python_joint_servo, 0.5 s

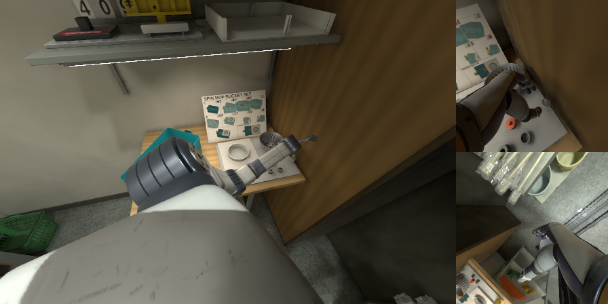R joints -33 22 41 132 -112 92 -89, 304 -327 214, 33 86 -40, 19 -47 -86, 96, tips 15 -12 123, 21 106 124, 4 106 125, -13 107 122, -28 104 102. L joints 23 14 2 74 -12 -61 73, 666 397 106, 38 -18 -91, -42 -91 0, 40, tips 15 -19 125, 23 -74 125, 6 -74 125, -10 -41 66, -21 -39 59. Torso joints 865. Base. Head 62 49. Camera 87 69 753, 31 58 -76, 88 -47 0
right.servo_j([-0.580, 0.381, 0.709, 2.301, -1.963, 1.608, -1.553])
right.gripper.move(0.096)
right.move_thumb(0.015, -0.012, 0.123)
right.move_index(0.021, 0.106, 0.124)
right.move_middle(0.004, 0.106, 0.125)
right.move_ring(-0.013, 0.107, 0.122)
right.move_little(-0.028, 0.104, 0.102)
left.servo_j([0.405, 0.238, 0.037, 1.298, -0.205, -1.067, 1.266])
left.gripper.move(0.040)
left.move_thumb(0.015, -0.019, 0.125)
left.move_index(0.023, -0.074, 0.125)
left.move_middle(0.006, -0.074, 0.125)
left.move_ring(-0.010, -0.041, 0.066)
left.move_little(-0.021, -0.039, 0.059)
torso.move(0.865)
base.move(0.000, 0.000, 0.000)
head.move(1.082, 0.857)

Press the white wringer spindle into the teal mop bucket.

right.servo_j([-0.579, 0.381, 0.707, 2.299, -1.964, 1.607, -1.553])
left.servo_j([0.443, 0.217, 0.024, 1.190, -0.240, -0.998, 1.296])
left.move_index(0.024, -0.074, 0.126)
left.move_ring(-0.010, -0.041, 0.065)
head.move(1.081, 0.857)
